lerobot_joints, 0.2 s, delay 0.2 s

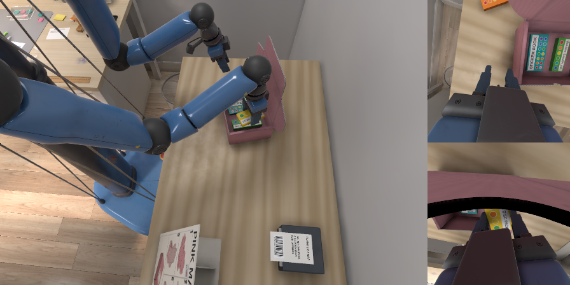R joints -28 25 84 2 -108 6, 523 25 854, 1 3 -100, 37 -93 -3, 48. L joints 8 -6 122 2 -98 -7, 444 257 851, 31 0 -95, 0 -100 0, 34. Torso joints 659. Base. Camera 430 -447 1591, -4 45 -89, 100 -1 -5
{"right_j1.pos": -27.9, "right_j2.pos": 24.9, "right_j3.pos": 84.0, "right_j4.pos": 1.6, "right_j5.pos": -107.5, "right_j6.pos": 6.5, "right_grip.pos": 51, "left_j1.pos": 8.0, "left_j2.pos": -6.4, "left_j3.pos": 122.3, "left_j4.pos": 2.5, "left_j5.pos": -98.0, "left_j6.pos": -7.1, "left_grip.pos": 36, "t1.pos": 659.1, "forward.pos": 0.0, "left.pos": 0.0, "turn_left.pos": 0.0}

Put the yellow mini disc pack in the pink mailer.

{"right_j1.pos": -38.1, "right_j2.pos": 32.6, "right_j3.pos": 70.2, "right_j4.pos": 0.1, "right_j5.pos": -102.4, "right_j6.pos": 28.1, "right_grip.pos": 47, "left_j1.pos": 7.9, "left_j2.pos": -6.4, "left_j3.pos": 122.3, "left_j4.pos": 2.4, "left_j5.pos": -98.0, "left_j6.pos": -7.1, "left_grip.pos": 36, "t1.pos": 659.1, "forward.pos": -0.2, "left.pos": 0.0, "turn_left.pos": 0.0}
